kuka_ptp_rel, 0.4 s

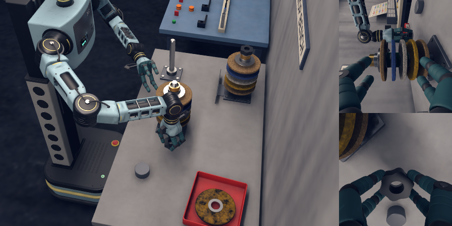R joints 70 46 -79 79 -103 83 -112, 542 -281 72, 0 0 -100, 80 -60 0, 34, tips 20 -23 130, 19 27 131, -19 27 131, -19 -25 130. L joints 0 39 -45 123 48 -7 -22, 408 -28 156, 56 -83 -5, -3 4 -100, 79, tips 19 48 131, 19 -47 131, -19 -47 131, -19 48 131. Torso joints 694. Base. Camera 702 -1256 1291, -12 68 -73, 98 19 2

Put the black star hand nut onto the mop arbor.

R: PTP_REL {A1 10.49, A2 1.38, A3 1.26, A4 2.74, A5 5.66, A6 10.35, A7 -13.38}
R: GRIP(19.8)
L: PTP_REL {A1 -0.04, A2 -0.06, A3 0.14, A4 0.10, A5 -0.01, A6 -0.18, A7 0.03}
L: GRIP(79.6)
